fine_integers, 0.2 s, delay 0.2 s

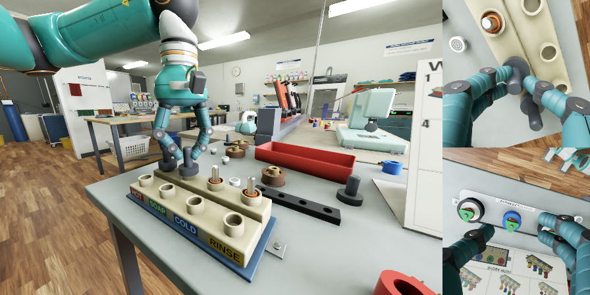R 361 -292 242, 1 0 -100, -52 86 0, 49, tips 0 -34 146, 12 33 147, -12 33 147. L 311 315 99, 0 -1 -100, -97 26 -1, 13, tips 0 17 145, 12 -11 146, -12 -16 146. Base. Camera 172 68 186, 66 70 -28, 73 -68 0
36053,-29207,24169,-8415,30171,-13,4944,0,-3383,14581,1151,3271,14683,-1151,3271,14683,31120,31503,9863,19149,-24866,160,1333,0,1674,14509,1152,-1134,14604,-1151,-1603,14632,0,0,0

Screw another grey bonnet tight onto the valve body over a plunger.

36071,-29157,24183,-8415,30172,-19,5000,0,-3491,14570,1151,3308,14688,-1152,3309,14688,31230,31559,9943,27782,-14497,137,1448,0,1711,14505,1152,-1351,14606,-1151,-1563,14635,-12,8,4
